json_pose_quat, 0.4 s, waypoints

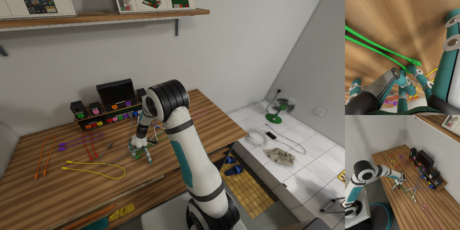R 545 172 10, -6 34 -94, -18 92 34, 31, tips 0 28 100, 112 -36 129, 12 17 147, -13 17 147, -112 -36 129. Base. Camera 18 154 783, 67 -30 -68, -41 -91 0
{"arm": {"position": [0.545, 0.172, 0.010], "rotation": [0.016, 0.095, -0.980, -0.173], "gripper": 0.031, "thumb": [0.000, 0.028, 0.100], "index": [0.112, -0.036, 0.129], "middle": [0.012, 0.017, 0.147], "ring": [-0.013, 0.017, 0.147], "little": [-0.112, -0.036, 0.129]}, "base": [0.000, 0.000, 0.000]}

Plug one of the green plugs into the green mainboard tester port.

{"arm": {"position": [0.546, 0.171, 0.009], "gripper": 0.014, "index": [0.112, -0.037, 0.130], "middle": [0.009, 0.013, 0.148], "ring": [-0.009, 0.013, 0.147]}}
